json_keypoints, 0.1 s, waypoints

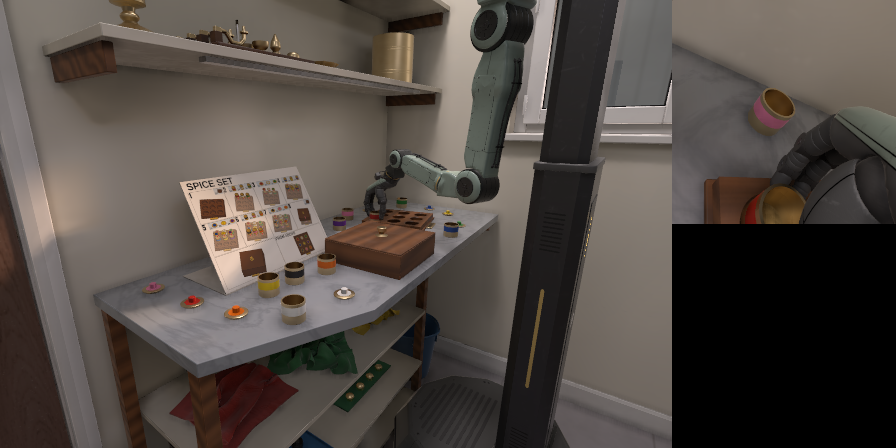R 543 -156 49, 0 0 -100, 93 -37 0, 48, tips 20 21 149, 31 88 150, 8 88 150, -14 51 67. Base. Camera -236 1053 402, 61 -74 -27, -77 -63 0
{"arm": {"points": [543.1, -155.6, 168.5, 511.2, -143.2, 48.6, 574.5, -168.2, 48.5], "thumb": [19.7, 20.7, 148.7], "index": [31.0, 87.8, 149.8], "middle": [7.9, 87.8, 149.8], "ring": [-14.2, 51.4, 67.2]}, "base": [0.0, 0.0, 0.000]}

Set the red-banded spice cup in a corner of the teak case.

{"arm": {"points": [540.9, -151.8, 206.0, 504.5, -137.6, 85.9, 577.9, -166.6, 86.1], "thumb": [19.6, 13.4, 148.8], "index": [31.0, 95.0, 149.8], "middle": [7.9, 96.0, 149.8], "ring": [-14.2, 50.4, 70.2]}, "base": [0.6, 0.0, -0.001]}
